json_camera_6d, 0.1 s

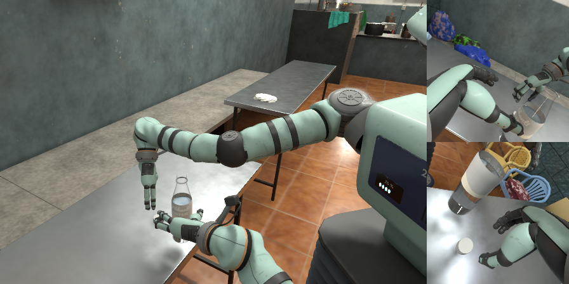R -182 171 857, -4 89 46, 10 46 -88, 48, tips 13 9 104, 20 69 105, 5 70 105. L -77 170 682, -17 -10 98, 98 -4 17, 81, tips 13 8 104, 18 -87 105, 3 -88 105. Camera 1390, 4 -89 -46
{"right": {"position": [-0.182, 0.171, 0.857], "rotation": [0.995, -0.006, 0.104, 0.096, 0.458, -0.884], "gripper": 0.048, "thumb": [0.013, 0.009, 0.104], "index": [0.020, 0.069, 0.105], "middle": [0.005, 0.070, 0.105]}, "left": {"position": [-0.077, 0.170, 0.682], "rotation": [-0.024, -0.994, -0.102, 0.985, -0.041, 0.169], "gripper": 0.081, "thumb": [0.013, 0.008, 0.104], "index": [0.018, -0.087, 0.105], "middle": [0.003, -0.088, 0.105]}}

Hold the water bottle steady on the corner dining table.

{"right": {"position": [-0.176, 0.190, 0.868], "rotation": [0.994, -0.007, 0.106, 0.097, 0.457, -0.884], "gripper": 0.041, "thumb": [0.013, 0.018, 0.103], "index": [0.020, 0.065, 0.105], "middle": [0.005, 0.065, 0.104]}, "left": {"position": [-0.079, 0.168, 0.719], "rotation": [-0.004, -0.977, -0.213, 0.985, -0.041, 0.168], "gripper": 0.074, "thumb": [0.013, 0.000, 0.106], "index": [0.018, -0.082, 0.107], "middle": [0.003, -0.084, 0.106]}}
